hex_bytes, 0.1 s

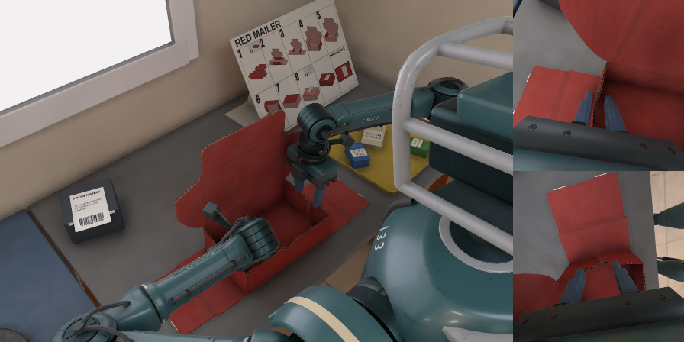R 112 756 708, -1 100 1, 62 1 -78, 49. L -81 779 566, -37 80 47, 79 0 62, 22. Base. Camera 836, -1 69 72, 100 1 0

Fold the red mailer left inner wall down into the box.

80080080080080080085181B78178D7F67727FB6EF800800800
